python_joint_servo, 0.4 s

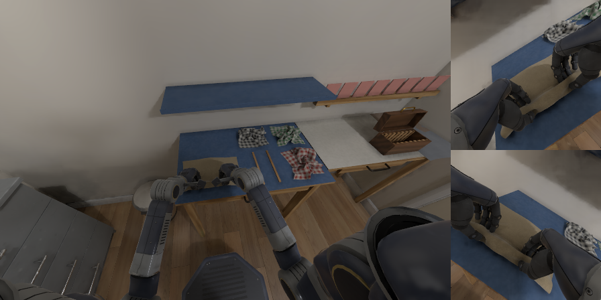R joints -10 3 -7 105 4 -65 14, 462 -53 822, 4 22 -97, 99 12 6, 14, tips 15 33 124, 21 60 125, 4 64 125, -12 62 122, -28 60 109. L joints -21 2 6 105 5 -65 12, 462 63 821, 4 -23 -97, -99 12 -7, 19, tips 16 -29 124, 21 -63 125, 4 -65 125, -13 -62 122, -28 -62 109. Torso joints 583. Base. Head -9 49. Camera 109 -12 1442, 65 -10 -75, -15 -99 0
right.servo_j([-0.181, 0.054, -0.129, 1.826, 0.061, -1.141, 0.251])
right.gripper.move(0.014)
right.move_thumb(0.015, 0.033, 0.124)
right.move_index(0.021, 0.060, 0.125)
right.move_middle(0.004, 0.064, 0.125)
right.move_ring(-0.012, 0.062, 0.122)
right.move_little(-0.028, 0.060, 0.109)
left.servo_j([-0.364, 0.041, 0.101, 1.834, 0.088, -1.138, 0.204])
left.gripper.move(0.019)
left.move_thumb(0.016, -0.029, 0.124)
left.move_index(0.021, -0.063, 0.125)
left.move_middle(0.004, -0.065, 0.125)
left.move_ring(-0.013, -0.062, 0.122)
left.move_little(-0.028, -0.062, 0.109)
torso.move(0.583)
base.move(0.000, 0.000, 0.000)
head.move(-0.149, 0.850)

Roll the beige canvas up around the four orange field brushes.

right.servo_j([-0.180, 0.055, -0.128, 1.818, 0.063, -1.141, 0.250])
right.gripper.move(0.000)
right.move_thumb(0.015, 0.040, 0.122)
right.move_index(0.021, 0.057, 0.124)
right.move_middle(0.004, 0.057, 0.124)
right.move_ring(-0.012, 0.060, 0.122)
right.move_little(-0.028, 0.058, 0.109)
left.servo_j([-0.363, 0.041, 0.101, 1.828, 0.087, -1.134, 0.204])
left.gripper.move(0.000)
left.move_thumb(0.015, -0.038, 0.122)
left.move_index(0.021, -0.058, 0.124)
left.move_middle(0.004, -0.063, 0.125)
left.move_ring(-0.013, -0.058, 0.122)
left.move_little(-0.028, -0.059, 0.109)
head.move(-0.151, 0.850)
